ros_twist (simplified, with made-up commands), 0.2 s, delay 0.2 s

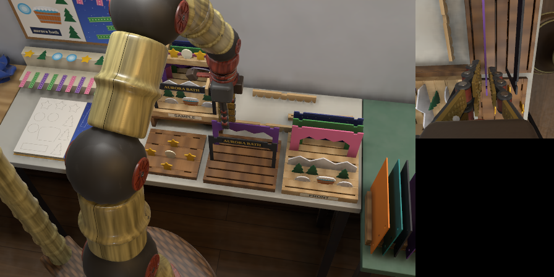R 516 214 137, 0 0 -100, -83 -56 0, 12. Base. Camera -62 -368 1172, 39 45 -81, 70 -71 -6

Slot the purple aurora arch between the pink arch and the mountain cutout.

twist: {linear: {x: 0.000, y: -0.004, z: -0.003}, angular: {x: 0.00, y: 0.00, z: 0.00}}
gripper: {position: 0.000}
cmd_vel: {linear: {x: 0.000, y: 0.000}, angular: {z: 0.00}}
